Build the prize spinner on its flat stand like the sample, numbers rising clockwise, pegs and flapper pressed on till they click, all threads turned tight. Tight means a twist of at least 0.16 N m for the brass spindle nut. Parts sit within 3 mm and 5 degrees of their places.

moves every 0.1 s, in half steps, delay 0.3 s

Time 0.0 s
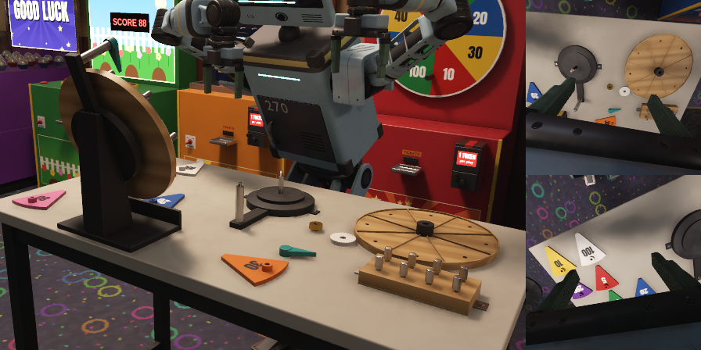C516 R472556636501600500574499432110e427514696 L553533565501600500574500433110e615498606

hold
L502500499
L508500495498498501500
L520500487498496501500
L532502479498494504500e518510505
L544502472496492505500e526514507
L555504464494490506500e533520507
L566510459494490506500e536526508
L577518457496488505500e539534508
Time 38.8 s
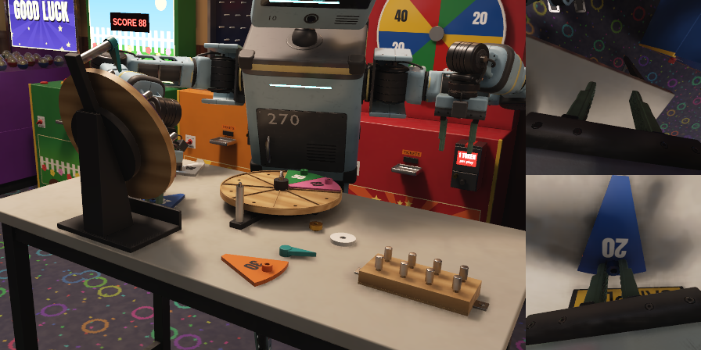C516 R436612565493597478595500468018e394540636 L615577569501600501591500459052e671545617

R530448516504540495500
R553446530506558494500e520470472
R574458540507570496500e528466458
R587474546505574497500e535470448
R592486550504576499500
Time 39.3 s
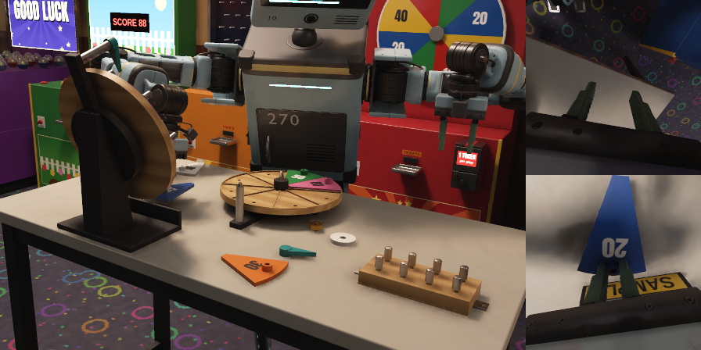C516 R439605567491598481588499452018e395538635 L615577569501600501591500459052e671545617

R593494551504576499500
R593496551501576502500
R591496551501576504500e567480435
R584496545501570504500e569480441
R574496540499560506500e564484451
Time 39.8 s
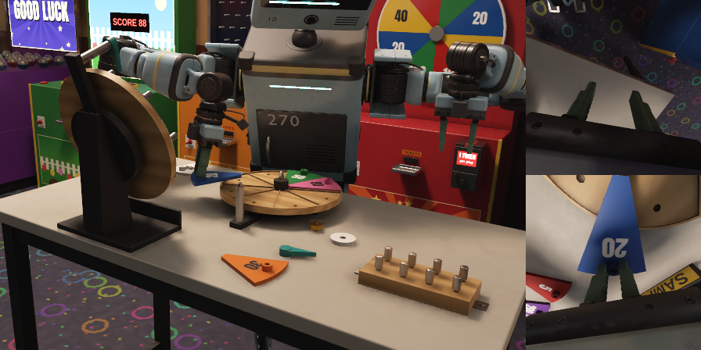C516 R464598581483598496530501405018e406531620 L615577569501600501591500459052e671545617

R553500530501544504500e549490465
R534498519499528503500e530492480
R514498507e513500491
R504500502500504500500e505502497
hold
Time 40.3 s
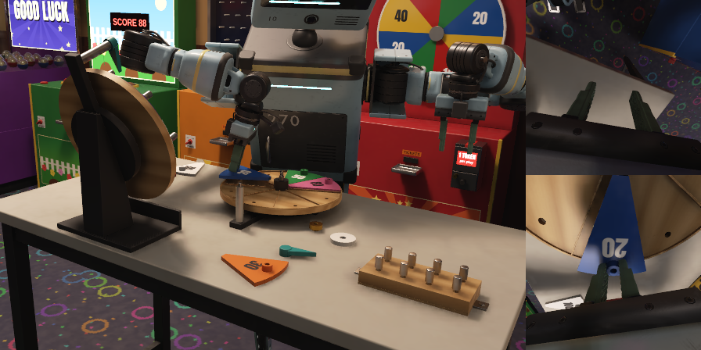C516 R483597591478597507477501403018e423526606 L615577569501600501591500459052e671545617

hold
R503504501503500505500
R506508501505500511500
R506512501
R504514499501500502500
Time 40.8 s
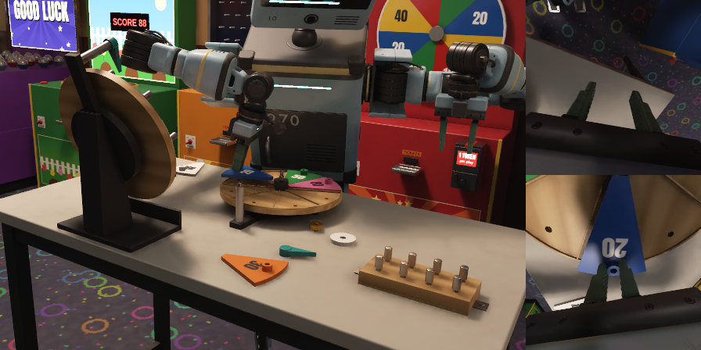C516 R485597592477597507473501404018e425526605 L615577569501600501591500459052e671545617

R502512499
R503506498498500497500
R507502496
R505502497498500497500
R503504498499500496500
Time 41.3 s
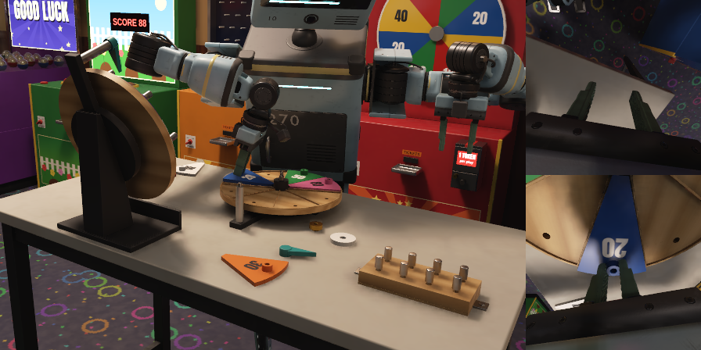C516 R486600592473596510473502404018e429527602 L615577569501600501591500459052e671545617

R500506500497500495500
R498506501497500495500
R498506501
hold
hold
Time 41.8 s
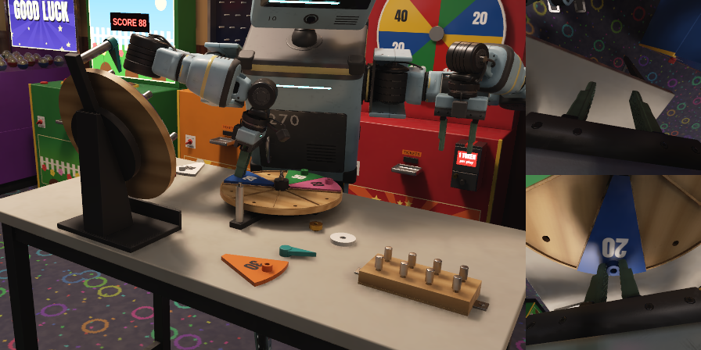C516 R486601592477597507473501404018e427528602 L615577569501600501591500459052e671545617

hold
hold
R500502500500500500516
hold
hold
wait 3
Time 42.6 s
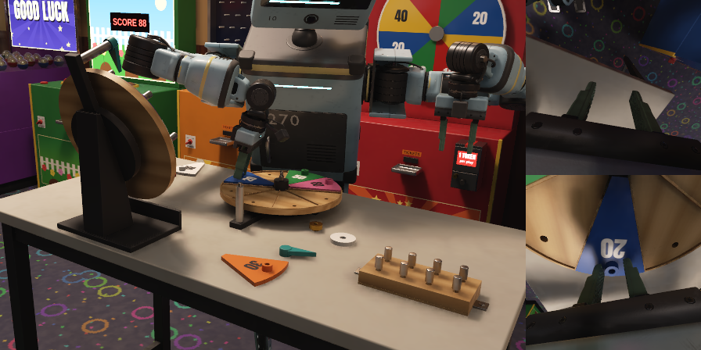C516 R486601592477597507473501404030e426529603 L615577569501600501591500459052e671545617

R497490502
R492470503499502498500
R472466509497504495506
R434480519496508493500
R402498529495512492500e399508587
R388510533495514489500e390518613
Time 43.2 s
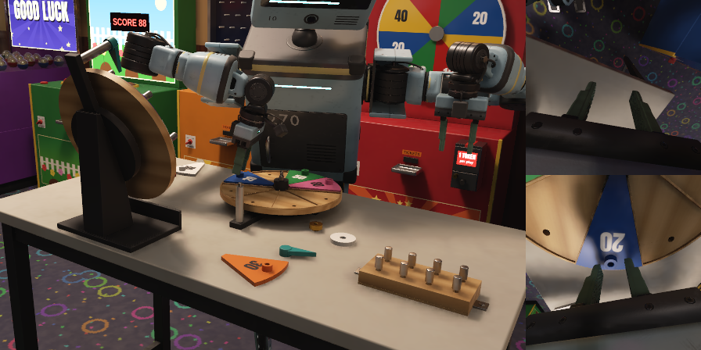C516 R485597592479597507472500404034e425527604 L615577569501600501591500459052e671545617

R384514535495512489500e396528630
R384514535496512491500e408540641
R384514535496514491500e425542652
R383516536495514489500
R390514533496512491500
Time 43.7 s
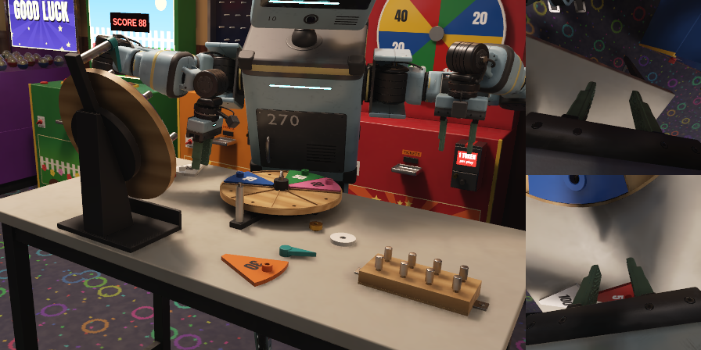C516 R457598601489599504462499408040e399531630 L615577569500600501591500459052e671545617

R403512530497512492500
R423510522498510494500
R448508515499506496500
R469504508499504498500
hold
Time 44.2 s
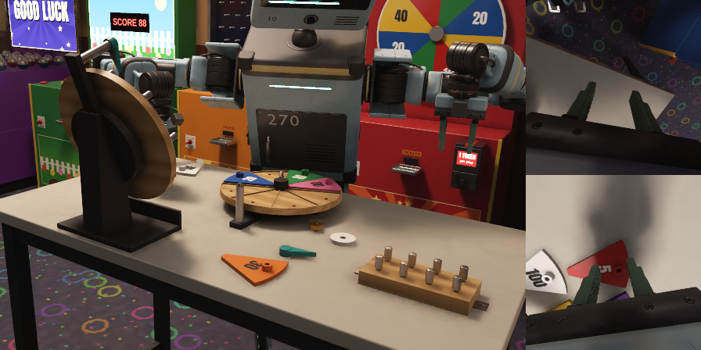C516 R429602610499600500451500413040e386543670 L615577569500600501591500459052e671545617

hold
hold
R501514502
R502528503
R502534503
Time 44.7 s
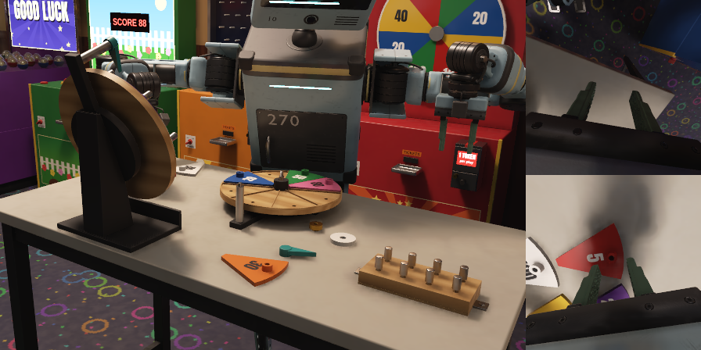C516 R423603611501600500449500414040e386546678 L615577569501600501591500459052e671545617

R503534501
R502530499
R499524498500500500460
hold
R500504500
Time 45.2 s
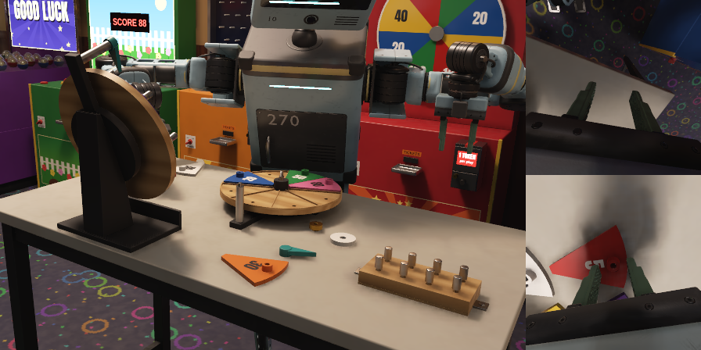C516 R424610612500600500449500414040e386547678 L615577569501600501591500459052e671545617

hold
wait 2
R501498502
R502478499
R507454493
R529434474502498499500
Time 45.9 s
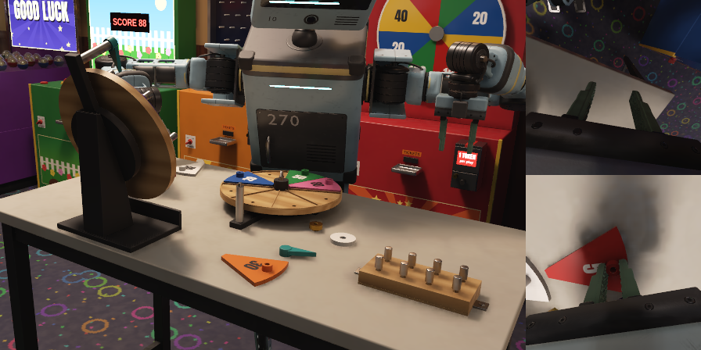C516 R424613611500600500449500414019e386547677 L615577569501600501591500459052e671545617

R553430453e503460421
R576446434500498500500e512446387
R592468421500498500500e523444368
R597482415
R599490414499498498500
